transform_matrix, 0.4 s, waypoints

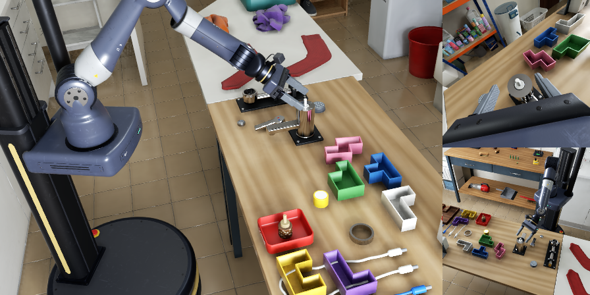R 689 181 938, 79 -6 -60, -8 -100 0, 79. Camera 778 -1106 1750, -22 77 -60, 98 19 -10
matrix: 0.602 -0.078 0.795 0.689 -0.049 -0.997 -0.061 0.181 0.797 -0.002 -0.604 0.938; gripper: 0.079

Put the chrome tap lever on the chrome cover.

matrix: 0.576 -0.021 0.818 0.624 -0.049 -0.999 0.009 0.214 0.816 -0.045 -0.576 0.909; gripper: 0.062
